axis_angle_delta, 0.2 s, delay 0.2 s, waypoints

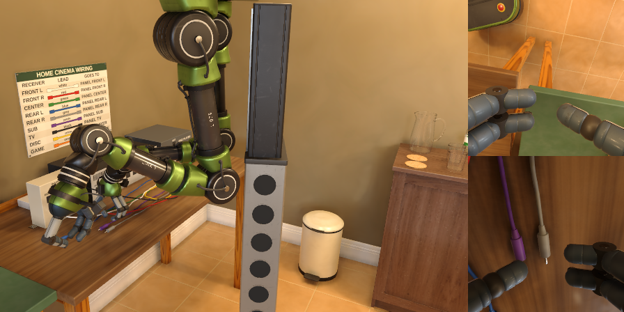R 409 -65 45, -2 14 -99, -92 39 7, 30, tips 0 -24 129, 12 23 130, -12 23 130. L 313 404 243, 12 -6 -99, 30 96 -2, 18, tips 0 18 129, 12 -17 131, -12 -17 131. Base. Camera -89 1141 726, 5 -94 -33, -100 -7 3

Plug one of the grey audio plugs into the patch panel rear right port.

right position: -0.2 0.1 -1.1; rotation: 0.58 -0.58 -0.57 0.4; gripper: 2.4; thumb: 0.0 0.4 0.0; index: 0.0 -0.4 0.0; middle: 0.0 -0.4 0.0
left position: 0.0 0.0 0.0; rotation: 0.91 -0.39 0.17 0.2; gripper: 1.8; thumb: 0.0 0.0 0.0; index: 0.0 0.0 0.0; middle: 0.0 0.0 0.0
base: 0.1 0.0 0.0
